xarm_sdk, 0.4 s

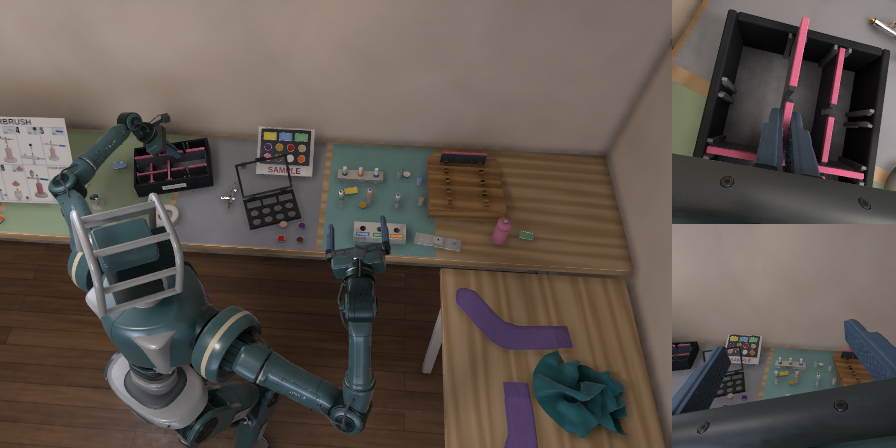R 385 -356 1344, 82 57 -7, 56 -79 24, 110. L 546 482 920, 38 -37 -85, -71 -71 -1, 5. Base. Camera -252 -738 2424, 47 32 -82, 56 -83 -1
right.set_servo_cartesian([385.0, -356.1, 1344.3, 106.3, -75.6, 108.7])
right.set_gripper_position(850)
left.set_servo_cartesian([545.6, 482.1, 920.5, -179.6, -31.8, -45.4])
left.set_gripper_position(39)
base.move(0.0, 0.0, 0.0)

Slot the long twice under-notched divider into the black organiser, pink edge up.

left.set_servo_cartesian([545.4, 482.3, 908.8, -179.6, -31.8, -45.3])
left.set_gripper_position(1)
base.move(0.1, -0.1, 0.0)
